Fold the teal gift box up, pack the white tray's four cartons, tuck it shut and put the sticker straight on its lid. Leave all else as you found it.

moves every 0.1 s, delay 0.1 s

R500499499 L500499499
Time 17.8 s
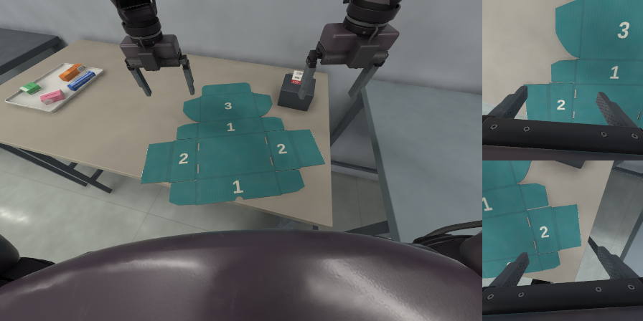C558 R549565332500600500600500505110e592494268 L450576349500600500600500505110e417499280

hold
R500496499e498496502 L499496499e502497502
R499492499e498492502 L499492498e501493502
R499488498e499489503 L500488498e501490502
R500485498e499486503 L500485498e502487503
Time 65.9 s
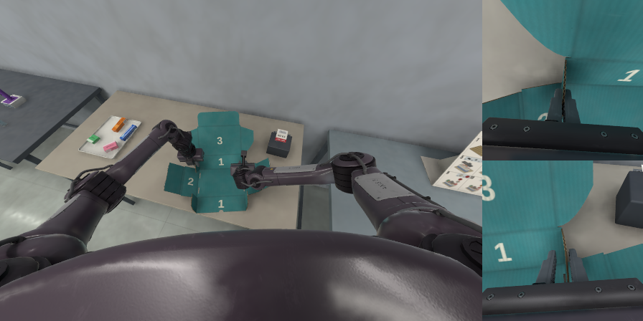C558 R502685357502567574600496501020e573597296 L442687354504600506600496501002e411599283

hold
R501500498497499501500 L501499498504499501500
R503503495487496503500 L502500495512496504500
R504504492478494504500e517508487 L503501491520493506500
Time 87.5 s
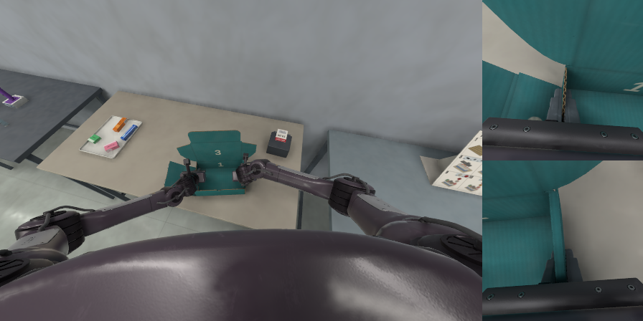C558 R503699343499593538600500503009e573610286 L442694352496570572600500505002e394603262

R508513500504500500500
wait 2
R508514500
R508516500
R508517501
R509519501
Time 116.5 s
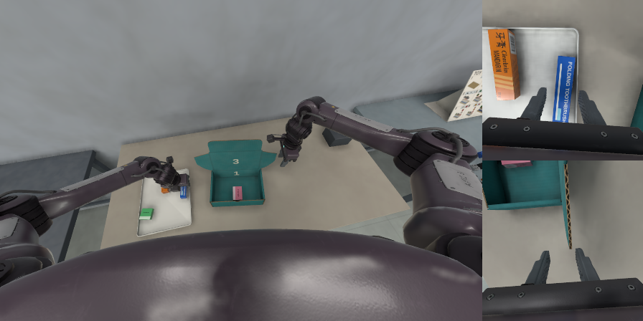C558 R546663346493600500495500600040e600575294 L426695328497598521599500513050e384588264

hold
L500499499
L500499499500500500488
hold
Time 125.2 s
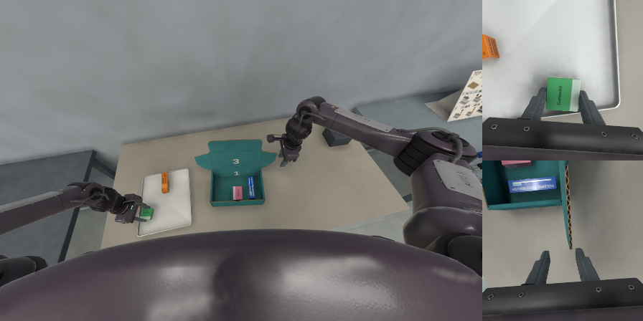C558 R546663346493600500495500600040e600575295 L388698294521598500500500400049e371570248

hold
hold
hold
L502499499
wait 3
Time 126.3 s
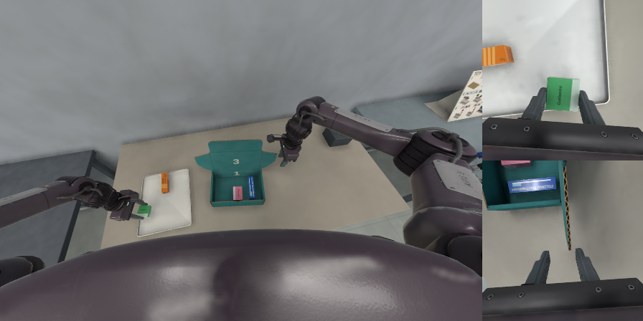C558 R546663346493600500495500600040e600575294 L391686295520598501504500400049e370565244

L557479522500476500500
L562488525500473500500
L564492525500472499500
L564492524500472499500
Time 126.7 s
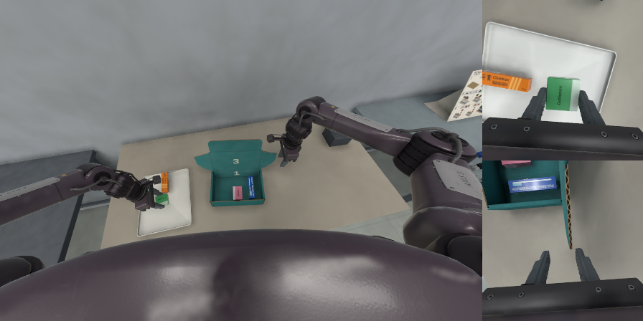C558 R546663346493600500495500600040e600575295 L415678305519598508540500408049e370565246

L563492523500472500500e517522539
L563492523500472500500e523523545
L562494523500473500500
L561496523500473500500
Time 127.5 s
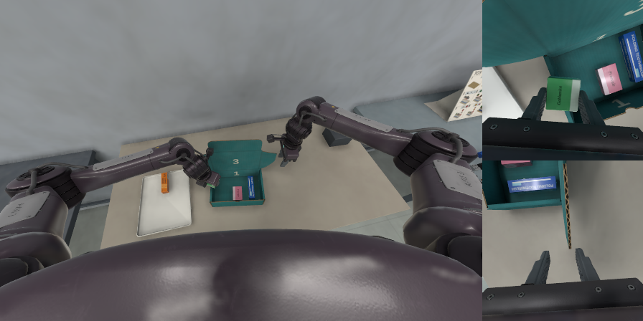C558 R546663345493600500495500600040e600575294 L469674326507598519594500466049e395587280

L552498519501477500500e559511529
L544498516501481500500e553507521
L531499511500486500500
L519499506500491500500
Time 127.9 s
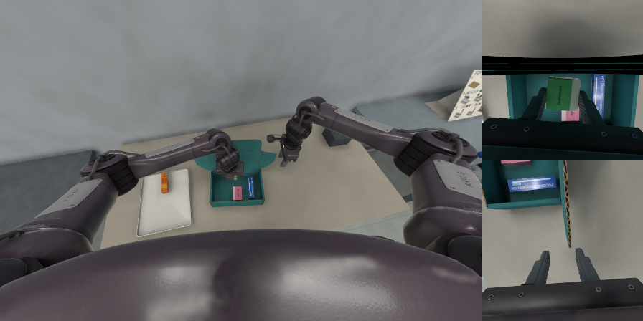C558 R545663345493600500495500600040e599575294 L490674334500598521600500498049e419593292

L508499502501495499500
hold
L498499498500500500500
L499499499
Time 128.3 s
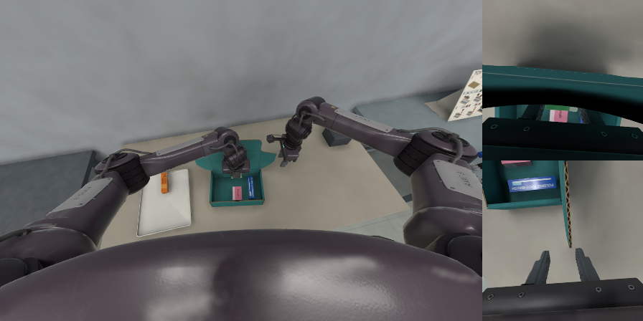C558 R545663345493600500495500600040e599575294 L493674336499598521600500505049e425594294

hold
L500503499
L499521499
L498540498
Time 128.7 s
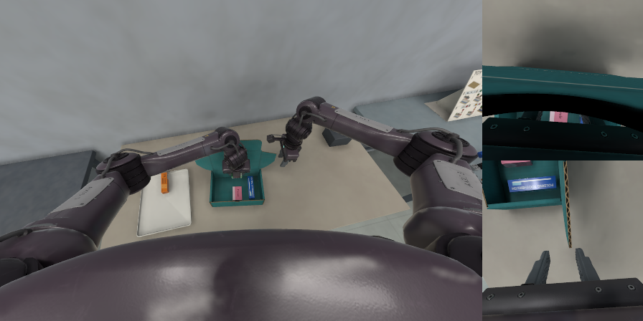C558 R545663345493600500495500600040e599575294 L494676336499598521600500504049e426594294

L498549498
L499548499e513511495
L500534499
L499517499501500499514
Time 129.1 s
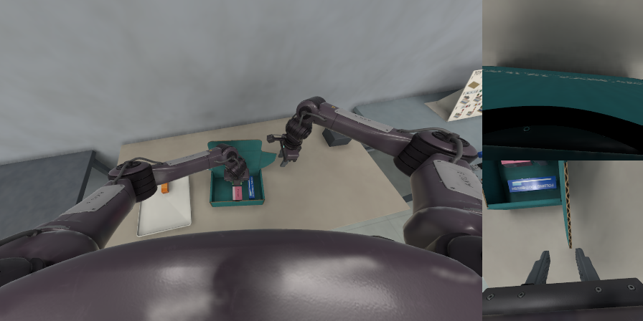C558 R545663345493600500495500600040e599575294 L493696336498598520600501504049e430599291

L499506498
L498501498500500500500
hold
hold
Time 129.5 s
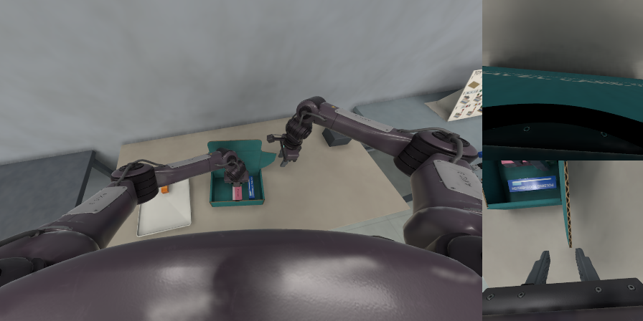C558 R545663345493600500495500600040e599575294 L493699336499598521600500504063e431600290

hold
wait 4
L498499499
hold
hold
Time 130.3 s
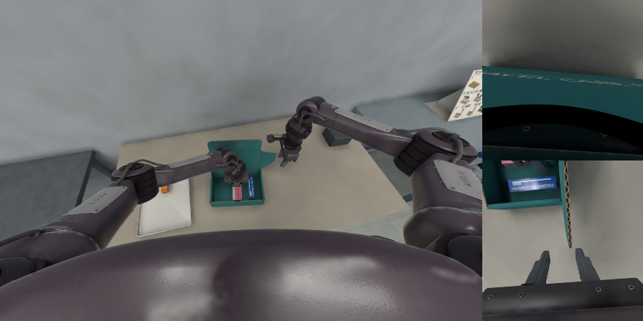C558 R545663345493600500495500600040e599575294 L493699336499598521600500504063e431600290

hold
L499472498
L497446498500500500489e485486508
L488441498500499500500e480483508
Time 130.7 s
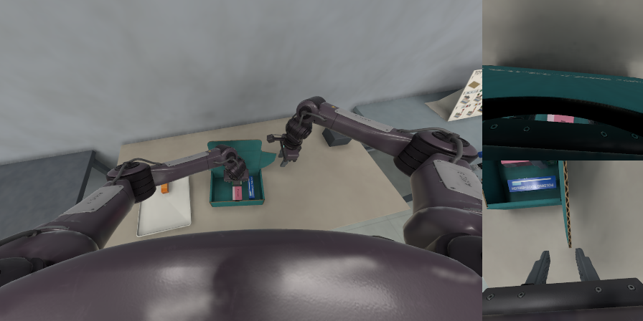C558 R545663345493600500495500600040e599575294 L493691336499598521600500504063e429599290

L476451494500498500500e475486502
L458471491500497500500e463490492
L443491487500496500500e453492483
L435500485499495500500
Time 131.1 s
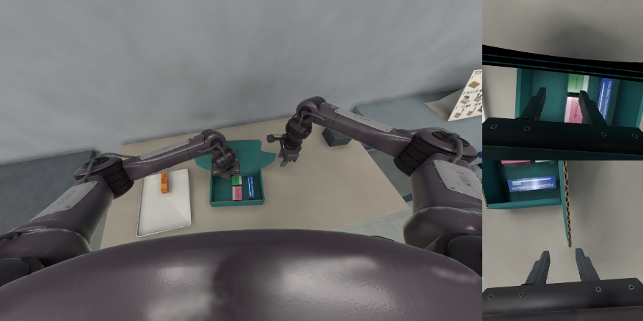C558 R545663345493600500495500600040e599575294 L480674333499598521600500508052e416593290

L435500486499495500500
L437499487500496500500
L439501488500496501500
L440504493500496501500
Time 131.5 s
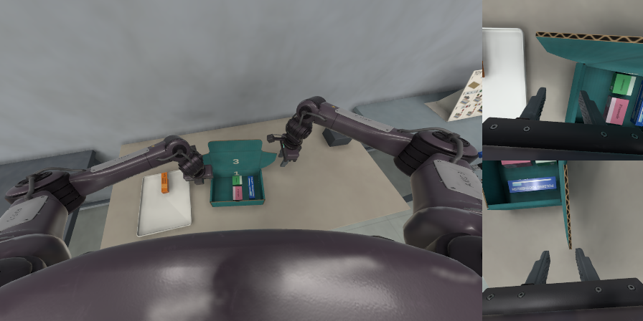C558 R546663345493600500495500600040e600575294 L453674328497598521599500514052e394589278

L442507497500496500500e473482474
L444510502500496500500
L446513506500496500500
L448514508500496500500
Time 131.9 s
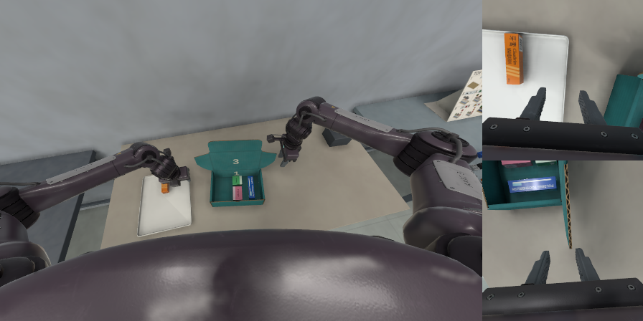C558 R546663346493600500495500600040e600575294 L427678328496598520598500520052e381582266

L450513510500496500500
L455512509500496500500
L462511507501497500500
L473507504
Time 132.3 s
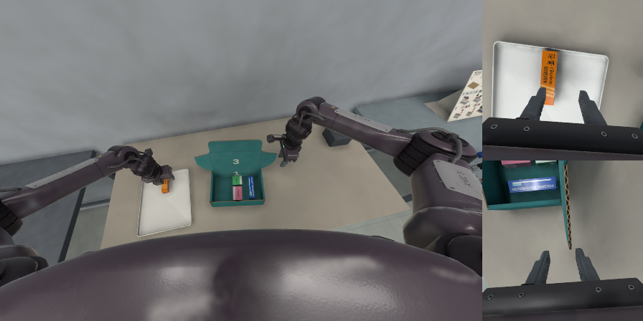C558 R546663346493600500495500600040e600575294 L406684332495598520597500526052e378580261

L483504502500499501500
L493501501
hold
L501499499
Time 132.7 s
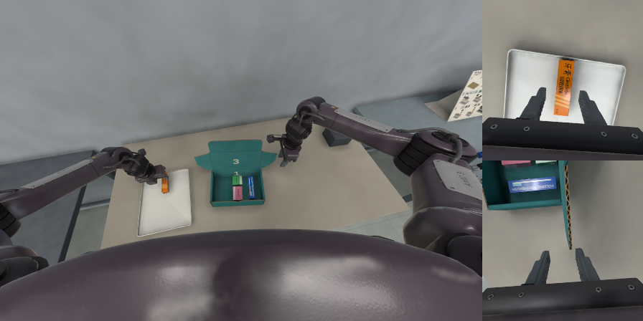C558 R546663346493600500495500600040e600575294 L400686334494598520596500527052e378580260

hold
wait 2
L501499499
L502499499
hold
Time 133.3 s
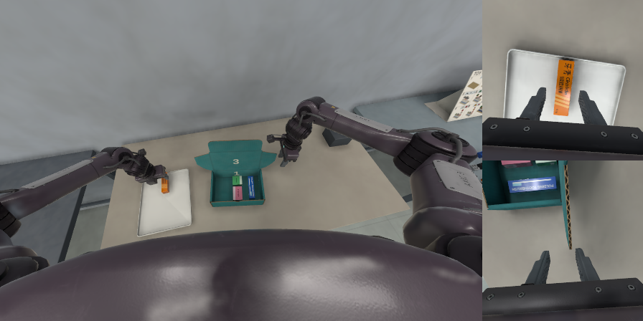C558 R546663346493600500495500600040e600575294 L400686334494598520596500527052e378580260

hold
hold
L500517500500502500500e506506508
L500532501500503500487
L500529501
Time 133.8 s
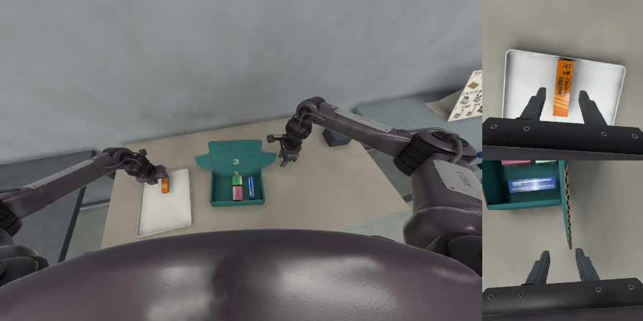C558 R546663346493600500495500600040e600575295 L400689334494598520596500526052e379581261

L500517499501501500500
L500507498
hold
hold
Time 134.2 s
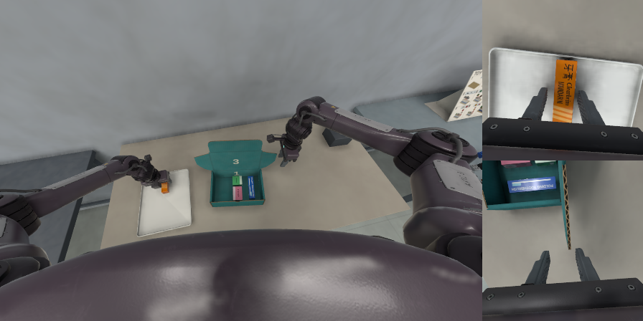C558 R546663345493600500495500600040e600575294 L400698334495598520597500524041e382585262

L501499499500500500488
L501499499
hold
hold
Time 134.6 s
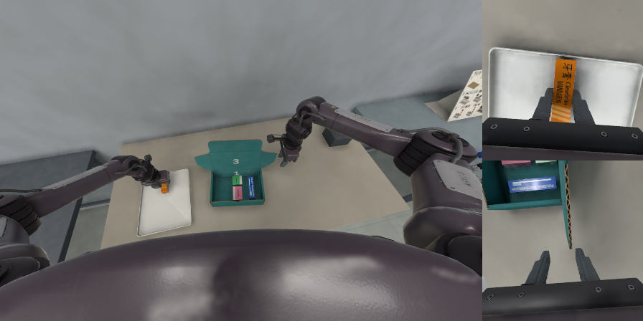C558 R546663346493600500495500600040e600575294 L400698334495598520597500524029e382585263

hold
hold
L501476499
L505454498
L520452495500501500500
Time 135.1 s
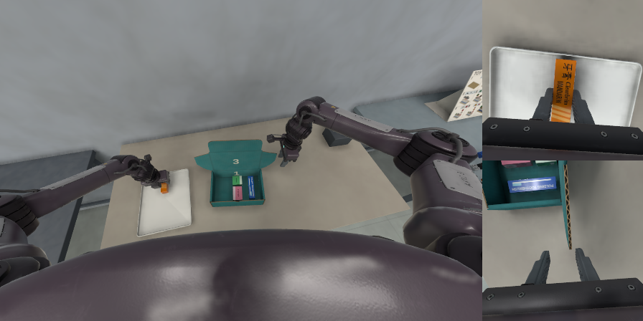C558 R546663345493600500495500600040e600575294 L400695334495598520597500524029e380583262

L539463490499503500500
L553474488500504500500e504499510
L560484487500504500500e509506515
L562489488500505500500e514511519
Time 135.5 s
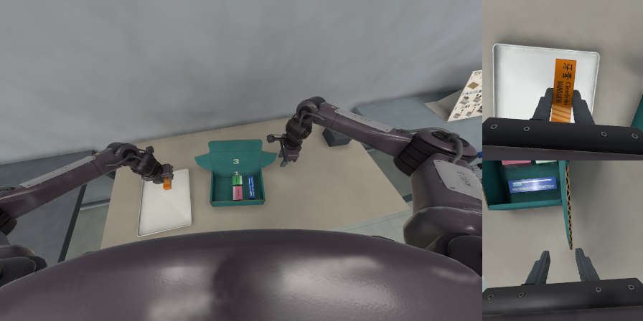C558 R546663346493600500495500600040e600575295 L415678331496598520598500521029e378578261

L561491489500505500500e519515523
L560493490500505500500e523517526
L560494493500504500500e529518529
L560496496500504500500e535518531
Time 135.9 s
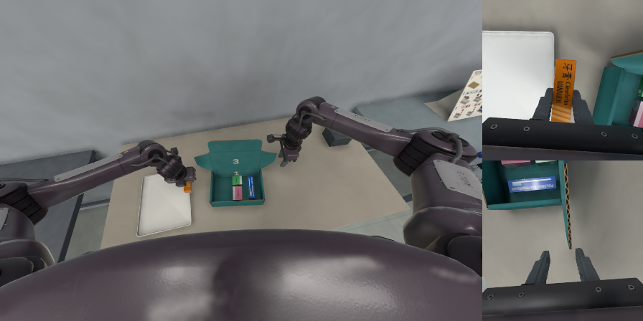C558 R546663345493600500495500600040e600575294 L441674326497598521599500513029e385584270

L558499499500505500500
L552499500500504500500
L544499500500503500500
L531499499500503500500
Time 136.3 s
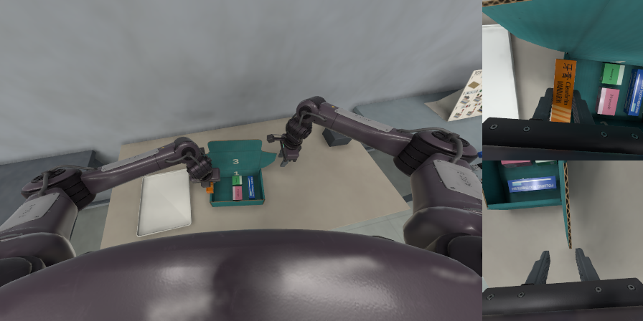C558 R546663345493600500495500600040e599575294 L466674325498598521600500507029e400591282

L519499499
L508499499
hold
hold
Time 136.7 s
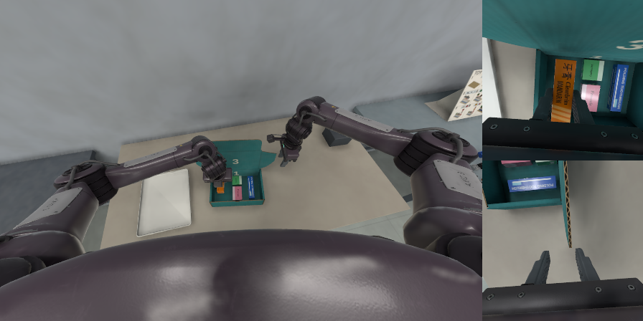C558 R545663345493600500495500600040e599575294 L476674326499598521600501504029e407594286

hold
hold
L499500499
hold
hold
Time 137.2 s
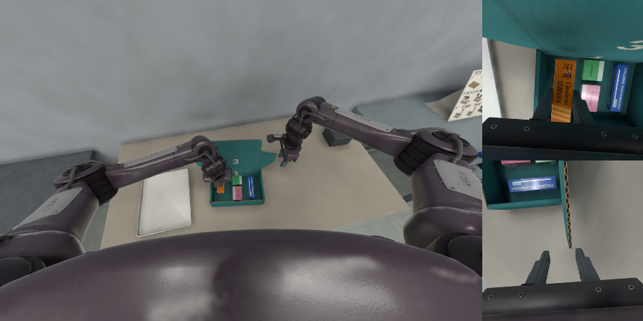C558 R546663345493600500495500600040e599575294 L476674326499598521600500504029e407594285

hold
L499520499
L499542499e504509495
L499552498e507511495
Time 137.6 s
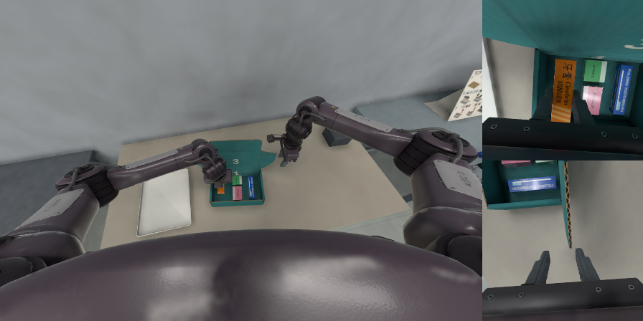C558 R546663345493600500495500600040e599575294 L475680326499598521600501505029e408595285

L499548499e509512495
L499534498e508509497
L500517498500500499514
L500506499
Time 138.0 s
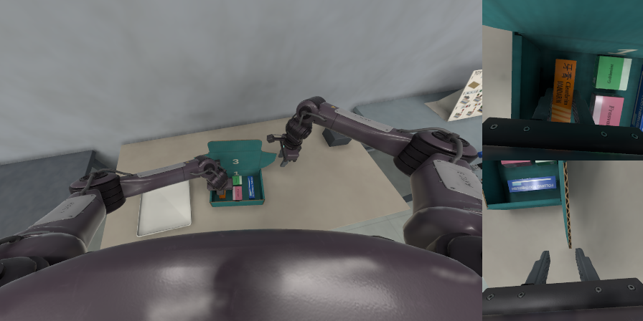C558 R546663345493600500495500600040e599575294 L476697326499598521600500505029e411599283

L499502499
L499500499
hold
hold
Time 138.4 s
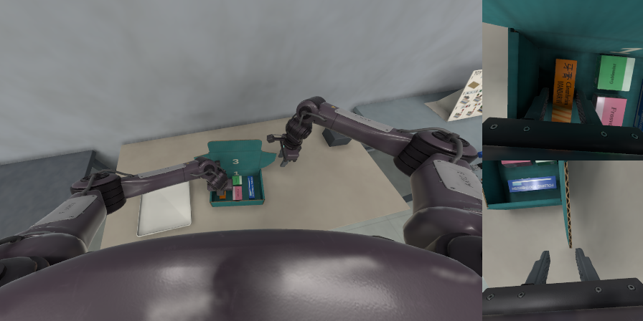C558 R546663345493600500495500600040e600575294 L475699326499598520600500505043e411600283

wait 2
L500471499
L498444499500502500497
L489440499500508501500e482479506
L477450498499516502500
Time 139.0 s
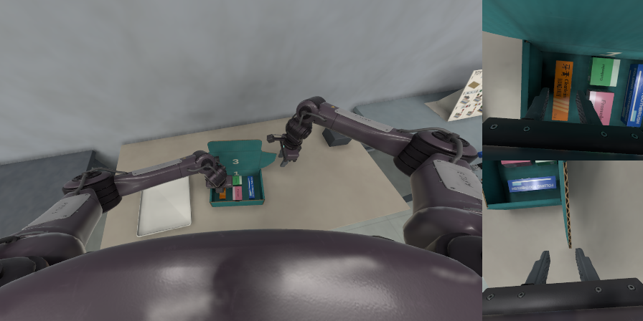C558 R545663345493600500495500600040e599575294 L475687326500598520600499503043e408597283

L463468498498526502500
L451484498497533502500
L446492497497537503500
L448493497497538503500
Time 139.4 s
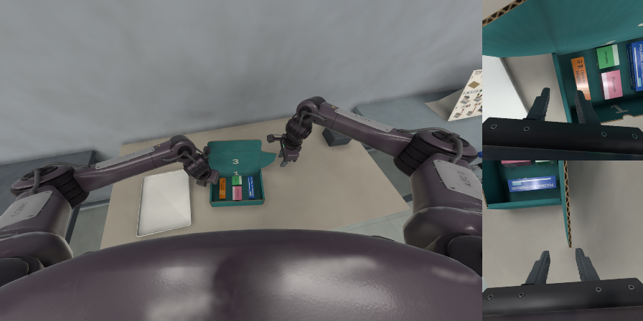C558 R545663345493600500495500600040e599575294 L461672325504598518595502468040e393586279

L455491502497538502500
L465490509497538502500e489480497
L480489519497538503500
L493488528498537503500
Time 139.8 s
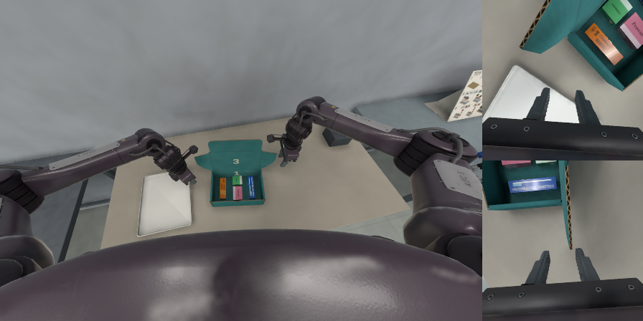C558 R546663346493600500495500600040e600575295 L442669327509599510562502422040e384577273

L501488529498533503500
L503489525498528502500
L503492518499521502500
L502495510499513501500
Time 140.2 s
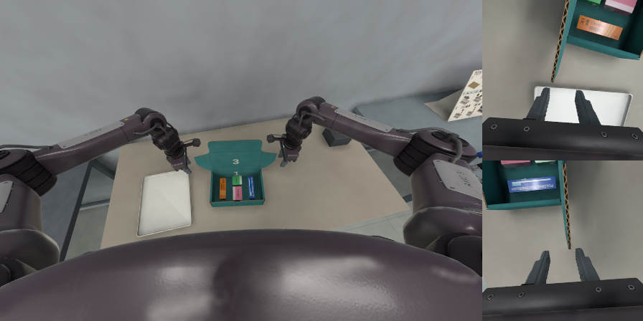C558 R546663345493600500495500600040e600575294 L440664339508600502517500401040e390573282

L501497504500506501500
hold
L499499499500500500500
hold
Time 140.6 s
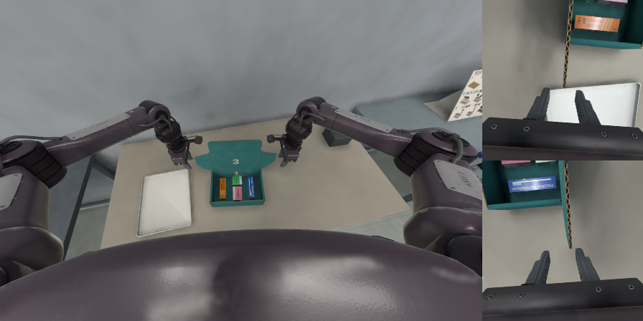C558 R546663345493600500495500600040e600575294 L440663342507600500504500400040e393572286

hold
hold
hold
L501499498
hold
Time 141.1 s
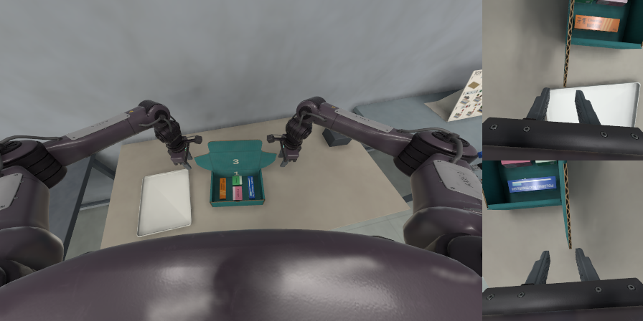C558 R546663345493600500495500600040e600575294 L440663342507600500505500400040e393572286

hold
hold
R484499501500500500492e487495512 L516499499500500500492
R470499503500500500480e478495518 L530499500500500500480
R472499502e478495517 L528500501
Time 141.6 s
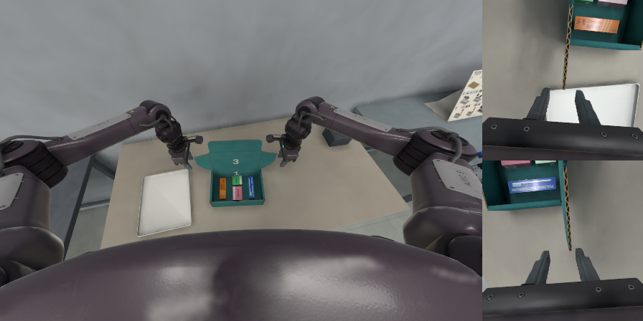C558 R543663346493600500495500600040e598574296 L443663342507600500505500400040e394573287

R482500500500500500460e486493511 L519500500500500500460
R491499498 L510499499
hold
hold
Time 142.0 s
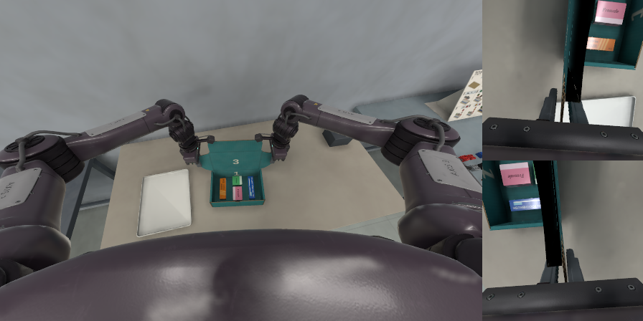C558 R534663346493600499495500600005e592572300 L452663342507600500504499400010e399574290

R500499498500502500500 L500499498501498500500
R500499496500510500500 L500499495500490500500e499497500
R499499492500519500500 L501499492500481500500e497494500
R498499489500528500500 L504499489500472500500e497499498
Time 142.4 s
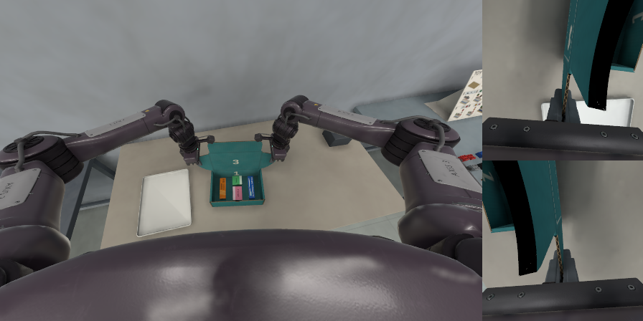C558 R534663346493600500502500600002e593573300 L452663342507600500511500401002e398574290

R496499487500534500500e502500499 L506499488500466500500e498504497
R493499487500538500500e499499501 L508499488500463500500e501506498
R490499490500539500500e495502502 L510499490500461500500e504502503
R488500491500539500500e491500506 L512499493500461500500e507500506
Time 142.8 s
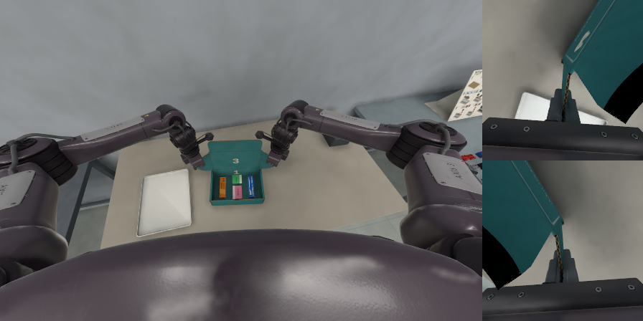C558 R532663341494600504548500588002e595573298 L454663338506600504556500417002e396574288

R487500493500539500500 L514499495500461500500e510497509
R486500495501538500500 L516499496501462500500e512500509
R485501496502537500500 L516500497502463500500e512510505
R485502495505534501500e488515501 L516502496505465499500e510514502
